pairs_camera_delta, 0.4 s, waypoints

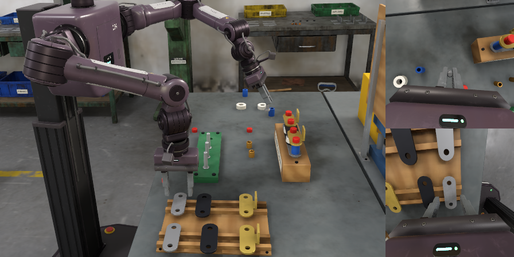R -37 166 1145, 4 91 42, -100 0 10, 51. L 282 -106 1603, 49 85 22, -31 41 -86, 11. Base. Camera 684, -4 -91 -41

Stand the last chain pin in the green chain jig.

R: position x=+0 y=+0 z=+0 rotation rx=+0.0 ry=+0.0 rz=+0.0 | L: position x=-124 y=+29 z=-69 rotation rx=+0.2 ry=+8.8 rz=+4.4 grip=-11 | base forward=+0 left=+0 turn_left=+0.0
